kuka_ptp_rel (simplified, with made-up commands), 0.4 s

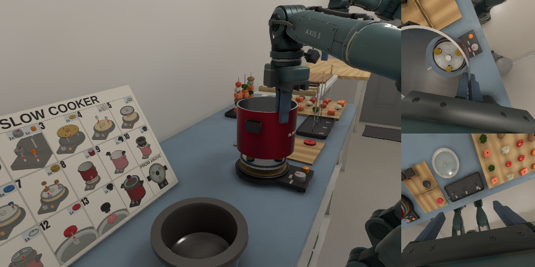R joints 111 27 -87 99 -70 99 -106, 415 -73 286, 0 0 -100, 0 -100 0, 110. L joints 92 88 -80 117 96 -102 -91, 342 413 195, -1 0 -100, -86 50 1, 4. Torso joints 415. Base. Camera 73 949 399, 66 -64 -38, -71 -70 -4

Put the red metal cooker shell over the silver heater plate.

L: PTP_REL {A1 -2.78, A2 1.42, A3 -1.70, A4 1.06, A5 -2.30, A6 4.68, A7 -0.74}
L: GRIP(0.0)
